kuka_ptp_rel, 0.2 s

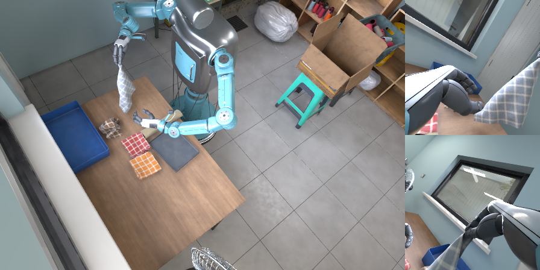R joints 78 46 -55 130 33 -51 59, 526 -52 381, 52 50 -69, 61 35 71, 0, tips 13 41 126, 20 49 125, 4 50 126. L joints 83 59 -105 97 45 25 103, 538 137 180, -5 -97 -24, -99 8 -14, 30, tips 15 -24 124, 21 -69 126, 4 -69 125. Torso joints 256. Base. Camera 932 908 1505, -39 -31 -87, -78 61 13

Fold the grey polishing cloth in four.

L: GRIP(30.3)
